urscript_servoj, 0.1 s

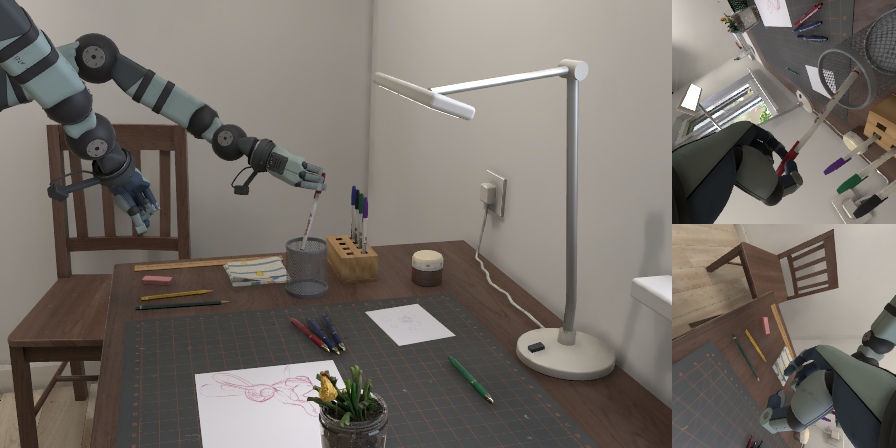R joints 149 13 31 129 3 4 -80, 433 -37 179, 41 -14 -90, 10 99 -10, 18, tips 14 18 91, 14 61 91, 5 36 62, -9 34 55. L joints 115 4 8 65 -27 15 -103, 764 103 204, 92 14 -37, -16 99 -1, 0, tips 17 -29 91, 16 -46 91, 5 -38 53, -9 -37 47. Torso joints 657. Camera 463 -1209 563, 23 92 -31, 97 -24 1
servoj([2.6042, 0.2318, 0.5334, 2.2454, 0.0581, 0.0642, -1.4025]) # right
rq_move(198) # right
set_thumb([0.014, 0.018, 0.091]) # right
set_index([0.014, 0.061, 0.091]) # right
set_middle([0.005, 0.036, 0.062]) # right
set_ring([-0.009, 0.034, 0.055]) # right
servoj([1.9985, 0.0750, 0.1445, 1.1285, -0.4686, 0.2579, -1.7934]) # left
rq_move(255) # left
set_thumb([0.017, -0.029, 0.091]) # left
set_index([0.016, -0.046, 0.091]) # left
set_middle([0.005, -0.038, 0.053]) # left
set_ring([-0.009, -0.037, 0.047]) # left
set_torso([0.657])

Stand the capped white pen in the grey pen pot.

servoj([2.6053, 0.2318, 0.5337, 2.2462, 0.0584, 0.0644, -1.4021]) # right
rq_move(197) # right
set_thumb([0.014, 0.018, 0.090]) # right
servoj([1.9271, 0.0635, 0.1347, 1.1175, -0.4872, 0.3166, -1.8157]) # left
rq_move(254) # left
set_thumb([0.016, -0.044, 0.083]) # left
set_index([0.020, -0.031, 0.080]) # left
